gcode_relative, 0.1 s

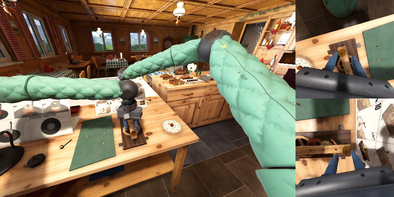R 842 76 118, 0 0 -100, 93 37 0, 40. L 561 33 122, 0 0 -100, 28 96 0, 43. Base. Camera 156 -8 495, 88 -9 -46, -10 -99 0

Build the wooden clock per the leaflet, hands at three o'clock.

T1 G91 G1 X-7.6 Y-13.1 Z7.9 A0.0 B-0.1 C2.0 S40.2
T2 G91 G1 X-0.4 Y15.8 Z11.5 A0.0 B0.3 C1.3 S43.2
